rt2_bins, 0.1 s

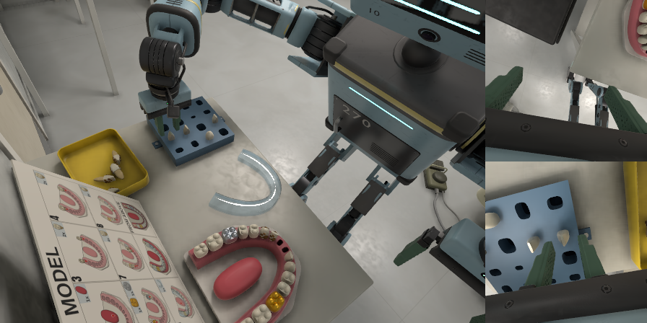R 520 -352 72, 1 -1 -100, 99 -14 1, 32. L 461 273 224, 0 0 -100, 0 -100 0, 110. Base. Camera 788 126 644, -48 -38 -79, -73 67 12

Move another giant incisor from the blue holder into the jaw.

0 128 128 122 128 128 128 181 128 128 128 128 128 128 0 128 128 128
